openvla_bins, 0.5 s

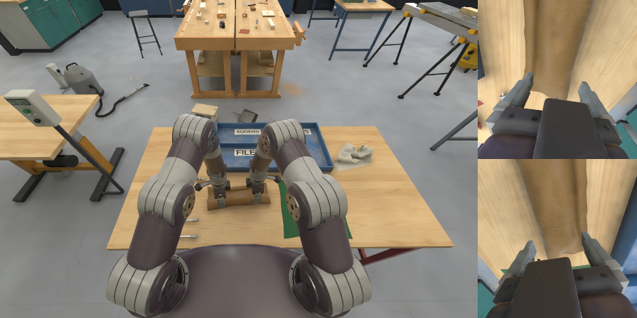R 78 160 902, 0 61 79, -10 -79 60, 92. L -83 177 887, 0 62 79, 10 78 -61, 92. Base. Head 0 52. Camera 1669, 0 -61 -79

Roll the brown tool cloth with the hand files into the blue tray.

128 146 148 127 126 126 250 128 147 148 128 128 127 250 128 128 128 128 128
